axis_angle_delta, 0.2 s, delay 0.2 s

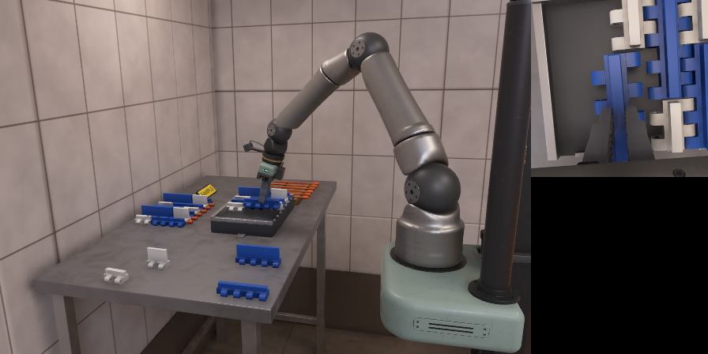R 511 -309 95, 26 1 -97, -1 -100 -1, 11. Base. Camera 149 1017 507, 25 -94 -24, -97 -25 -2

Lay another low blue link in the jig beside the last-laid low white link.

position: 0.4 -2.1 -0.5; rotation: -0.63 0.00 -0.77 0.8; gripper: 0.0
base: 0.0 0.0 0.0
